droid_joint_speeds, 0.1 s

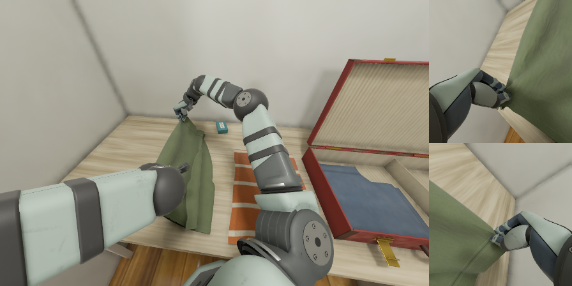R joints 123 33 32 51 25 -44 -69, 667 -353 113, 0 2 -100, 90 43 1, 0, tips 15 32 104, 18 46 106, 3 43 107, -11 39 102. L joints 147 -13 72 109 71 -17 42, 396 -57 115, 1 1 -100, -96 -28 -1, 1, tips 15 -31 104, 18 -46 106, 5 -43 105, -11 -39 103. Torso joints 565. Base. Head -43 43. Camera 115 -59 523, 53 -50 -69, -68 -73 0

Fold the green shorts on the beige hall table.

[0.06, -0.03, -0.03, -0.06, 0.04, -0.09, 0.00, 1.00, 0.000, 0.000, 0.000, 0.000, 0.000, 0.000, 0.000, 0.000, 0.000, 0.000, 0.000, 0.000, 0.07, 0.04, 0.03, -0.04, 0.03, -0.08, -0.09, 1.00, 0.000, 0.000, 0.000, 0.000, 0.000, 0.000, 0.000, 0.000, 0.000, 0.000, 0.000, 0.000, 0.087, 0.000, 0.000, 0.00, 0.00, 0.00]
